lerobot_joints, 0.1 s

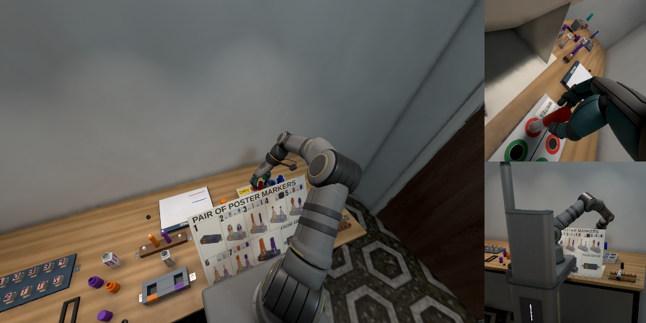R joints 55 50 36 81 6 74 -117, 456 -137 135, -3 0 -100, 1 100 0, 28, tips 12 19 104, 20 60 106, 5 59 106. Torso joints 586. Base. Camera 16 127 762, 67 -27 -69, -38 -93 0
{"j1.pos": 54.9, "j2.pos": 49.8, "j3.pos": 36.3, "j4.pos": 81.0, "j5.pos": 5.9, "j6.pos": 73.9, "j7.pos": -116.8, "grip.pos": 35, "thumb_x.pos": 12.5, "thumb_y.pos": 18.8, "thumb_z.pos": 104.2, "index_x.pos": 20.1, "index_y.pos": 59.7, "index_z.pos": 105.5, "middle_x.pos": 5.4, "middle_y.pos": 59.4, "middle_z.pos": 105.6, "t1.pos": 586.0, "forward.pos": 0.0, "left.pos": 0.0, "turn_left.pos": 0.0}

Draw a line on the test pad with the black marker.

{"j1.pos": 55.4, "j2.pos": 48.7, "j3.pos": 36.6, "j4.pos": 80.7, "j5.pos": 6.3, "j6.pos": 75.2, "j7.pos": -116.5, "grip.pos": 35, "thumb_x.pos": 12.6, "thumb_y.pos": 18.5, "thumb_z.pos": 104.2, "index_x.pos": 19.9, "index_y.pos": 60.2, "index_z.pos": 105.5, "middle_x.pos": 5.5, "middle_y.pos": 59.5, "middle_z.pos": 105.6, "t1.pos": 586.0, "forward.pos": 0.0, "left.pos": -0.1, "turn_left.pos": 0.0}
